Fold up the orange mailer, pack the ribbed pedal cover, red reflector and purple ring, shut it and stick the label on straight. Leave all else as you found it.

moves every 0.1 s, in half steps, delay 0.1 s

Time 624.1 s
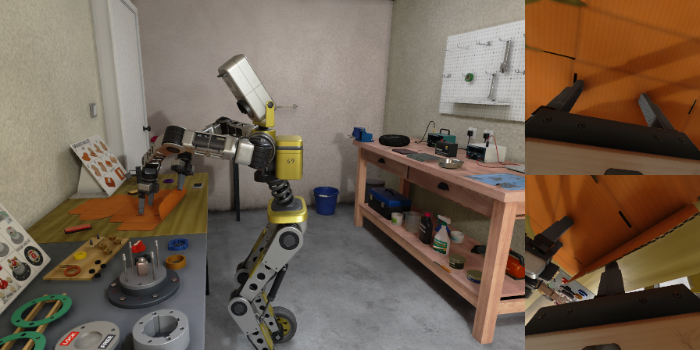C514 R405614634493586450557545569000e447549718 L371627604481598501504500600099e422543553

R554504571504580446540
R539500574505580450540
R528508570506580454540e552488534
R516510551508564465525
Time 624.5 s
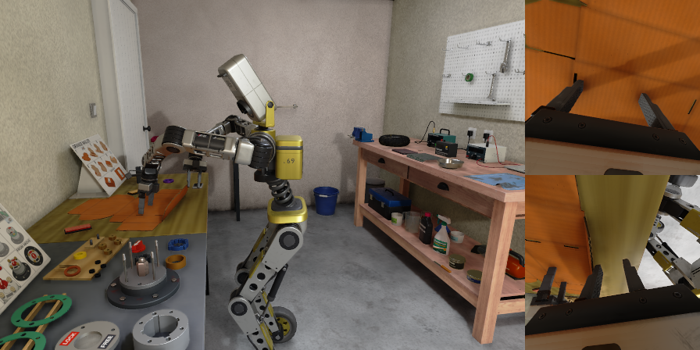C514 R417615649498589455596514523046e459547727 L371627604481598501504500600099e422543553

R505508524507540477500
R499506506505520489500
hold
hold
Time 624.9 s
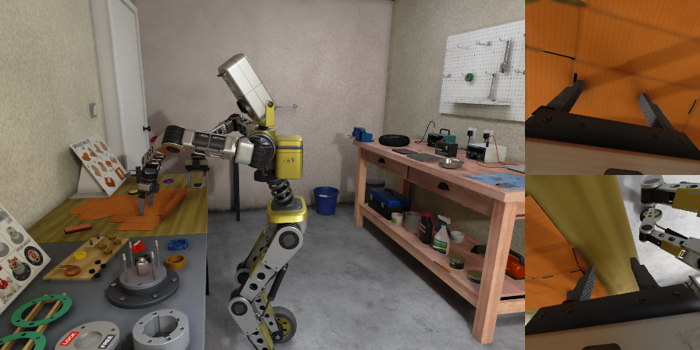C514 R419616654499591459600500496061e463545729 L371627604481598501504500600099e422543553

hold
hold
R494504499
R492506498
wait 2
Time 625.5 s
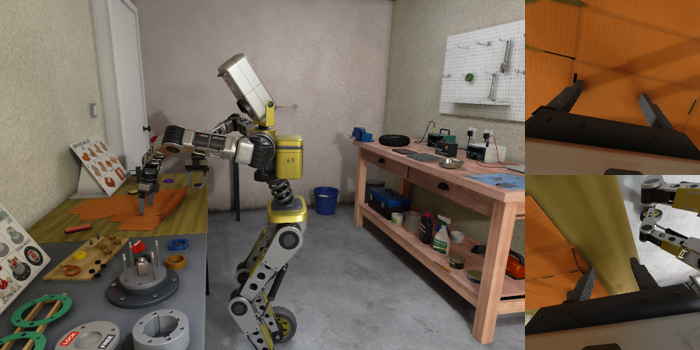C514 R418616654499591459600500496061e462545729 L371627604481598501504500600099e422543553

R491504502
R473502510
R451502518
R436502511
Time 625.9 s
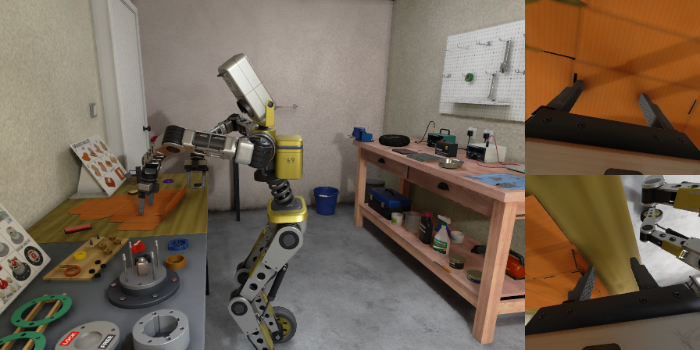C514 R416616654499591459600500496061e462545729 L371627604481598501504500600099e422543553

R431504497
R434504475
R440502458
R455502443e451490454
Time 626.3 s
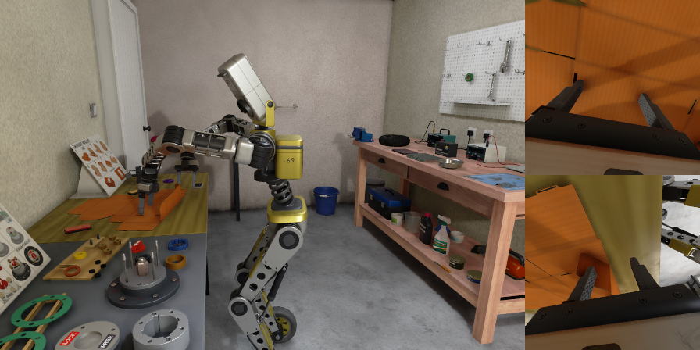C514 R404616654499591459600499497061e454546723 L371627604481598501504500600099e422543553

R473502435e456490456
R495502421498502502500e462490457
R511504414496500499460e468490460
R512504435496500499460
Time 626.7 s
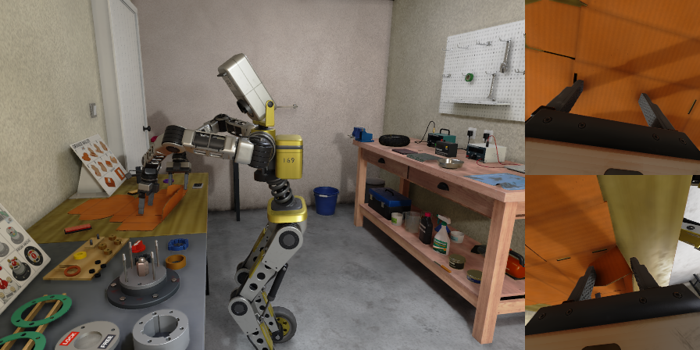C514 R399616637499591458600500496059e442543711 L371627604481598501504500600099e422543553

R505504466498500500490
R500504490500500500490
R497504497500500500490
R496504501498500500490
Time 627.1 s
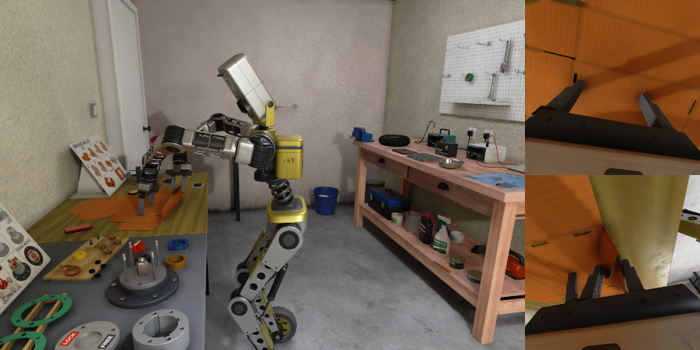C514 R401616630499591458600500496023e441543709 L371627604481598501504500600099e422543553

R496504501498500498491
hold
hold
L503544495497500497500
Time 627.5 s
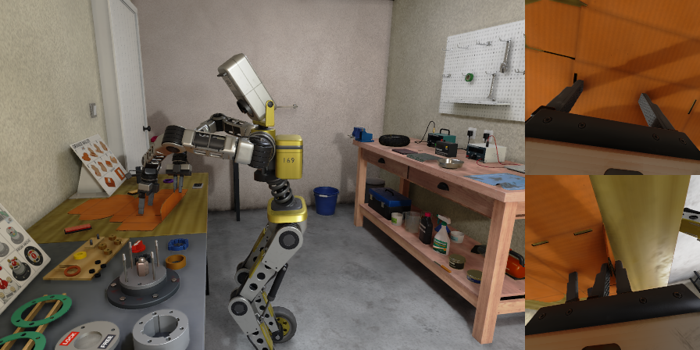C514 R401616630498590457600500495011e441543709 L371627604481598501504500600099e422543553

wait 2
R485504503500498498540
R471504504500498498540
R458504507500500498540
R453504508500500498540
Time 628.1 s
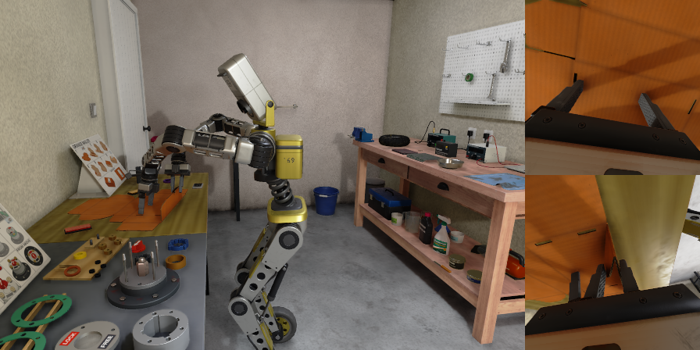C514 R398616631498591457600500496041e440544709 L371627604481598501504500600099e422543553

R459504518500500500536
R471504528
R487504548
R497504569
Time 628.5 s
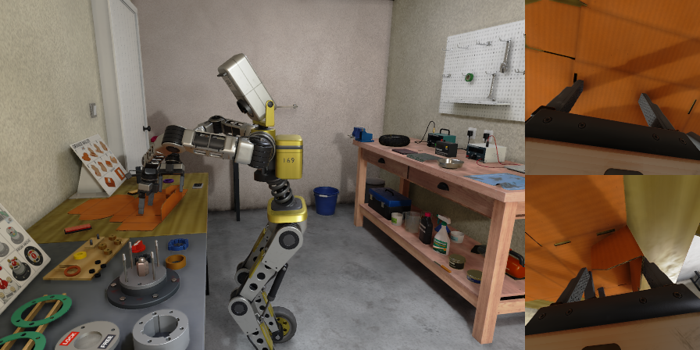C514 R391616634499590457600500496087e439546708 L371627604481598501504500600099e422543553

R500504584506500499500
R490506590513498499460
R460510589523498499460e500488498
R426516584531496499460
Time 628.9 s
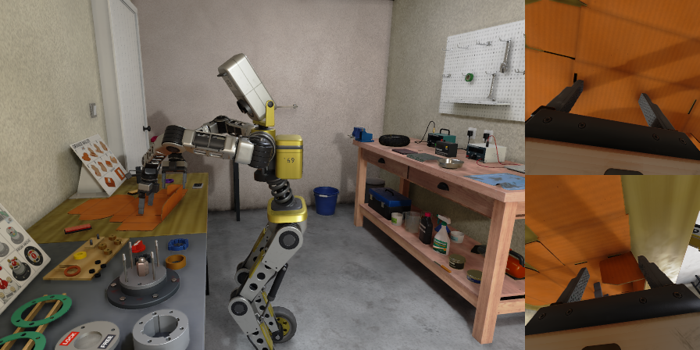C514 R391616651498592461600500496086e445547716 L371627604481598501504500600099e422543553

R404524565537488500460
R397534549539482500460
R403532532535480499484
R415528524531482501500
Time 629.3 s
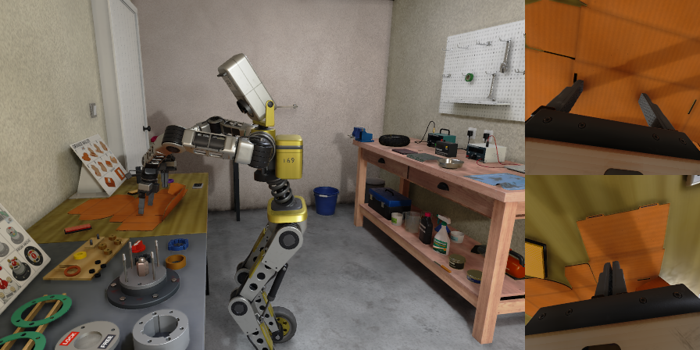C514 R374620665500599485600500504001e436547703 L371627604481598501504500600099e422543553

R426526519526484502500
R453522508516490501500
R480516498
R492510498
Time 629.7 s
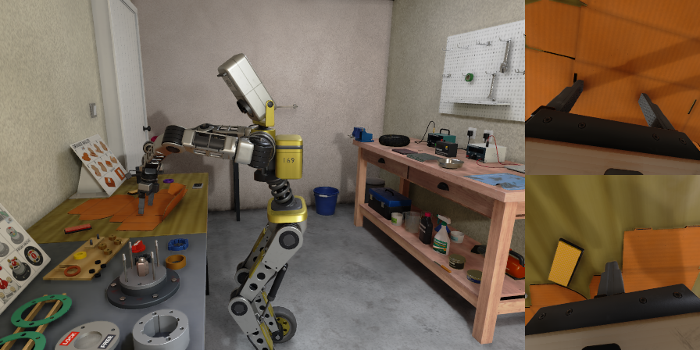C514 R360624669501600502599499515000e427555684 L371627604481598501504500600099e422543553

R494508499
hold
hold
hold
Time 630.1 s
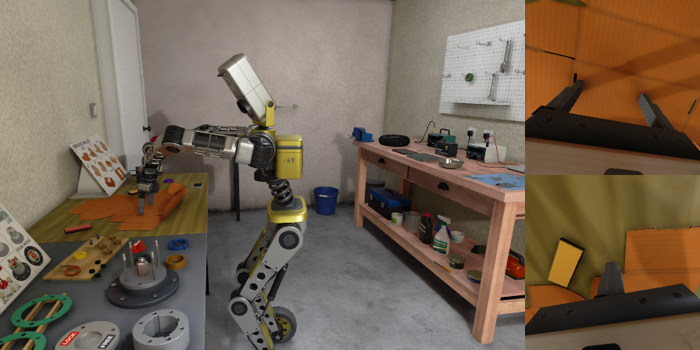C514 R359625669500600503599500515000e427555684 L371627604481598501504500600099e422543553

hold
hold
R496506499
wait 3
R495514495506498501500
R494524489510498502500
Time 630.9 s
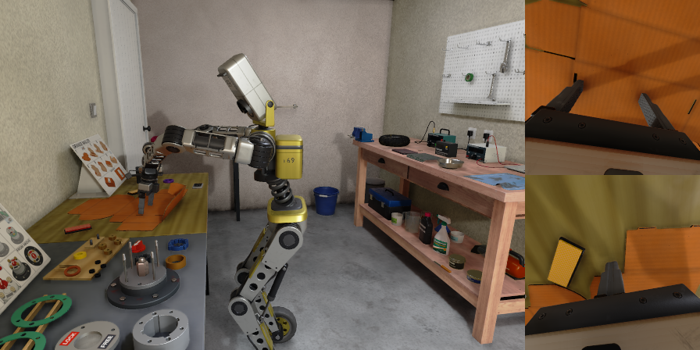C514 R359626669500600503599500515000e427555684 L371627604481598501504500600099e422543553

R494520480
R494510480
R496508481
R496508483500498502500
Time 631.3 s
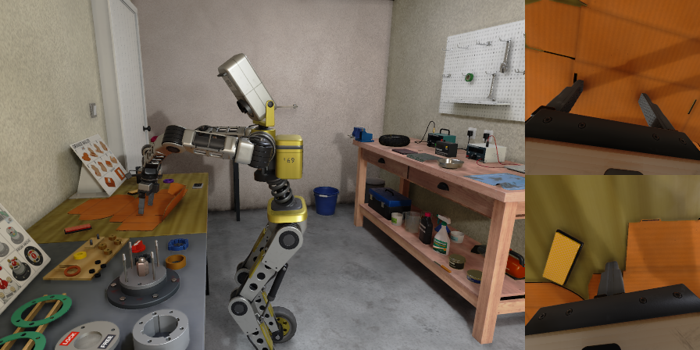C514 R359628666498600507599500515000e427556681 L371627604481598501504500600099e422543553

R495506487499498514500
R495506487500496529500
R496504489500494537500 L505544497
R496504489501494543500
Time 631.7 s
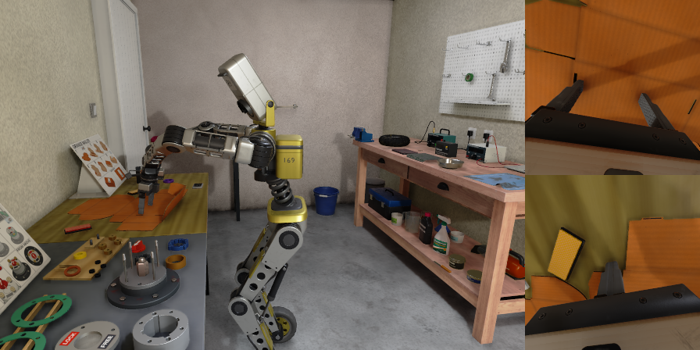C514 R359627666484598510598514517000e428552687 L371627604481598501504500600099e422543553

R499504487498502545500e524484557
R499504485493532531500e512504529
R497508485476552515500
R496508483443536506500
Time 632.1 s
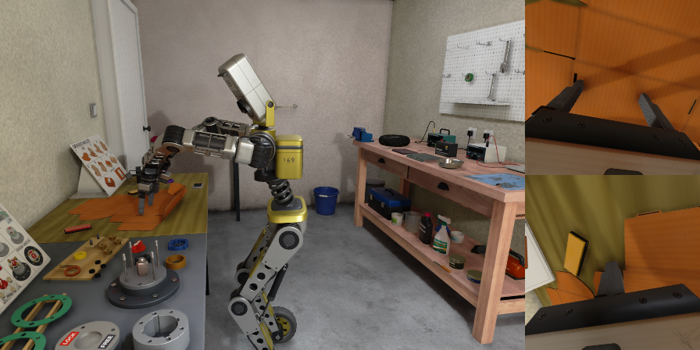C514 R359627666460591514592540503000e433547697 L371627604481598501504500600099e422543553

R494506480414510508500
R493502478404494510500
R489496475414486510500
R485488468443484506500
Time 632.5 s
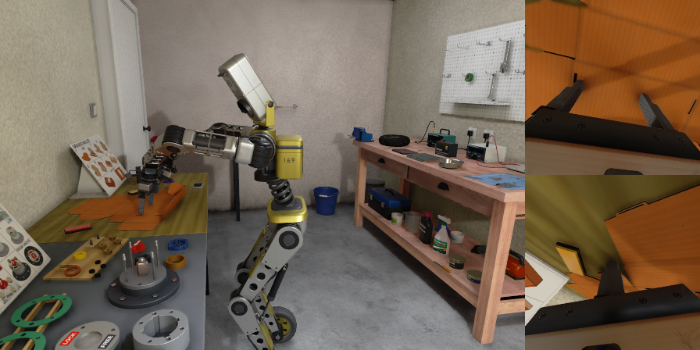C514 R359626665456583466589536473000e442556713 L371627604480598501504500600099e422543553

R482478459475486503500
R481470449498490500500
R481470445512492492500
R483466447520490482500
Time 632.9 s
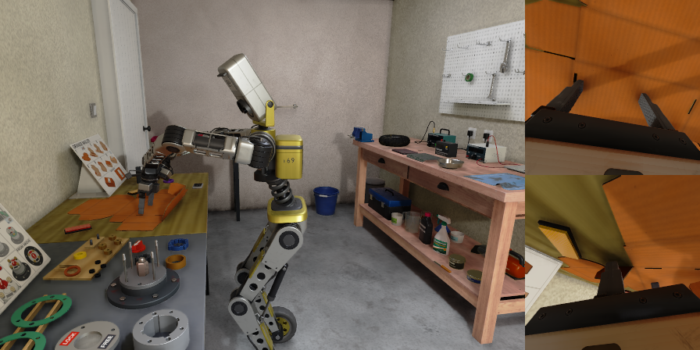C514 R357621657459577451591533476000e443563714 L371627604481598501504500600099e422543553

R486470444522486474500
R488484432520488474500
R492506425517492479500
R495530429514494485500
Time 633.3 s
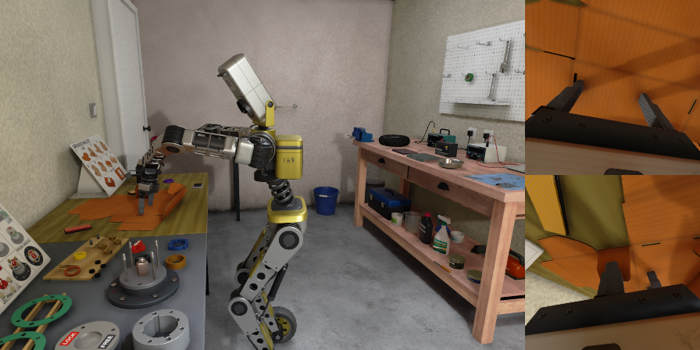C514 R355615644477589460597520488000e433556699 L371627604481598501504500600099e422543553

R494546443510496490500
R494550462508498493500
R495544478505498495500 L508532493497498495500
L513494487502490492500
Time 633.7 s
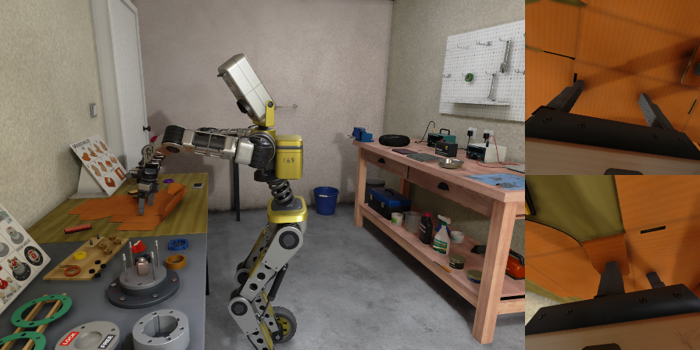C514 R355623633484593467599514492000e427559683 L371627604481598501504500600099e422543553

R498504502502500498500 L526458475508478490463
R497480512509500498500 L537432463519464490500
R509466514517492498500 L547434455525454487500
R543472501524470501500 L550442451528450484500
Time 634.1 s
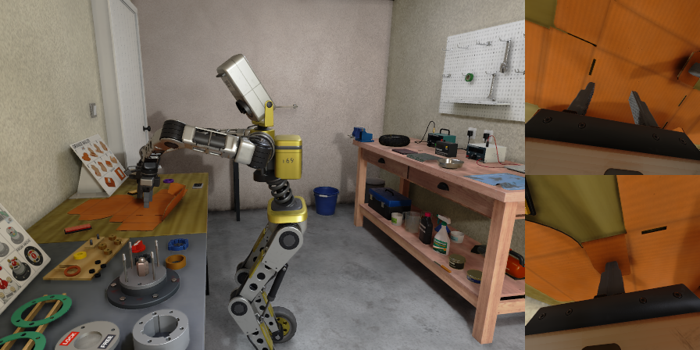C514 R354622634487595471599512493000e426559680 L377618598487599507484491598062e424537544

R570488487529444506500e507456526 L550444451526448483500
R568502478532418513500e504462511 L551448454526448483500
R552510477533402516540 L553456456525448481500
R535516479533396516540 L558470461519448480500e548484431
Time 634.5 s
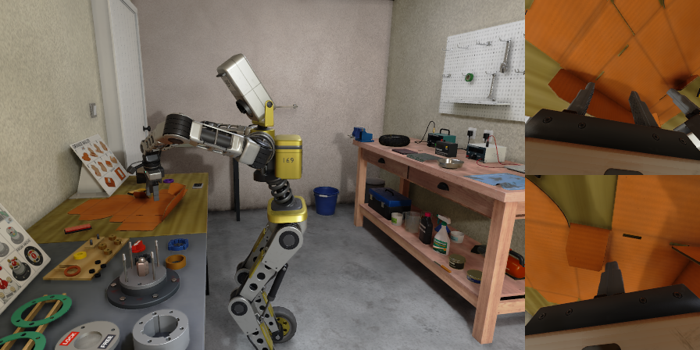C514 R368620631489599489585515551012e427549682 L390605587494597525443476578062e435529519

R522516484530396515540 L563484467515448477500e544490440
R512518490528400512540 L566494471511448476500e540508441
R506522493525408509500 L565502473509446475500e539518443
R501524494518426504500 L567504476509446475500e543526442
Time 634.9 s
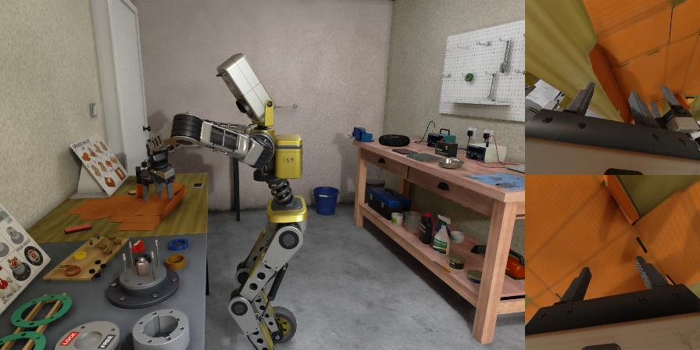C514 R371623628484599500534506594080e427548680 L402603581498595532417481552062e442529510

R500522500510448500500 L567504476509448475500e547528443
R500520500506474499500 L567506476509448475500e549536445
R500518500 L562522479509452477500e546540451
R500524500 L546562486506466483500e524554466
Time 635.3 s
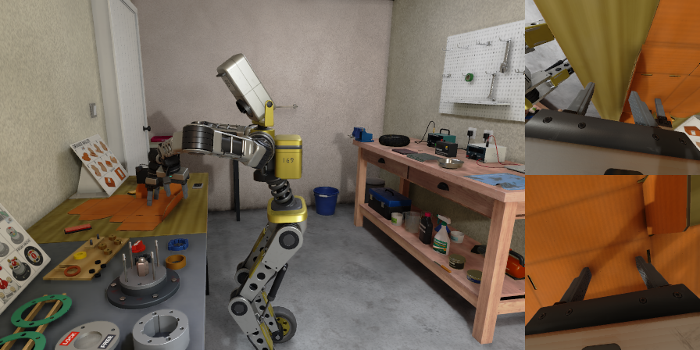C514 R371627628482598501503499600080e426551679 L416604576500592539401494515062e452535497

R502530500502502498500 L528586492502484490500e503546484
L511558496501494496500
R502530500 L500520500
hold
